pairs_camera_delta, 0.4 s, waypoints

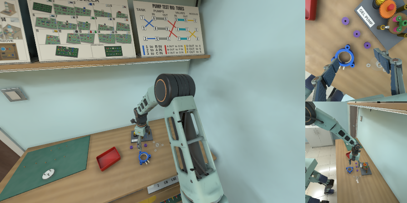R -70 300 752, 0 86 52, 32 -49 81, 98. Base. Camera 1535, 0 -85 -52

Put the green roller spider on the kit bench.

position x=-3 y=-74 z=+67 rotation rx=-0.2 ry=-2.9 rz=-1.8 grip=-57 | base forward=+0 left=+0 turn_left=+0.0
